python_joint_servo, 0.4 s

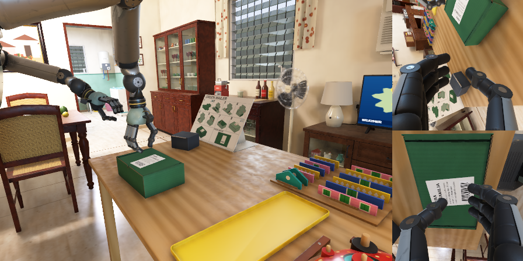R joints 109 8 -124 100 -56 11 -8, 503 -22 154, 5 1 -100, -99 -14 -5, 35, tips 0 -27 145, 23 25 147, 0 26 147, -23 26 147. L joints 66 92 -86 125 -21 13 69, 490 267 236, 49 -67 -56, -35 43 -83, 27, tips 0 23 145, 23 -21 146, 0 -22 146, -23 -21 147. Torso joints 773. Base. Camera 213 -800 411, 54 80 -25, 82 -57 -4
right.servo_j([1.910, 0.147, -2.162, 1.749, -0.978, 0.190, -0.138])
right.gripper.move(0.035)
right.move_thumb(0.000, -0.027, 0.145)
right.move_index(0.023, 0.025, 0.147)
right.move_middle(0.000, 0.026, 0.147)
right.move_ring(-0.023, 0.026, 0.147)
left.servo_j([1.149, 1.610, -1.500, 2.175, -0.368, 0.220, 1.209])
left.gripper.move(0.027)
left.move_thumb(0.000, 0.023, 0.145)
left.move_index(0.023, -0.021, 0.146)
left.move_middle(0.000, -0.022, 0.146)
left.move_ring(-0.023, -0.021, 0.147)
torso.move(0.773)
base.move(0.000, 0.000, 0.000)

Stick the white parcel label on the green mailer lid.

right.servo_j([2.014, 0.364, -2.211, 1.868, -1.002, 0.234, -0.165])
right.gripper.move(0.034)
right.move_index(0.023, 0.025, 0.146)
right.move_middle(0.000, 0.025, 0.146)
right.move_ring(-0.023, 0.025, 0.146)
left.servo_j([1.149, 1.610, -1.499, 2.175, -0.369, 0.221, 1.209])
left.gripper.move(0.026)
left.move_thumb(0.000, 0.022, 0.146)
left.move_middle(0.000, -0.021, 0.146)
left.move_ring(-0.023, -0.022, 0.147)
